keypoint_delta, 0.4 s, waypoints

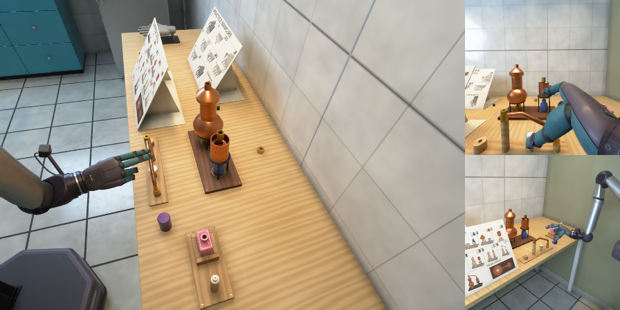R -243 579 467, 42 54 73, 82 -57 -4, 96, tips 15 -10 123, 23 103 125, 6 104 125, -10 41 66, -21 39 60. Base. Camera 724, 6 75 66, 100 -8 0

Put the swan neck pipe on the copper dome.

R514517525532478498468521502t500524501i500480501m500478500r500500500l500500500 B500500500
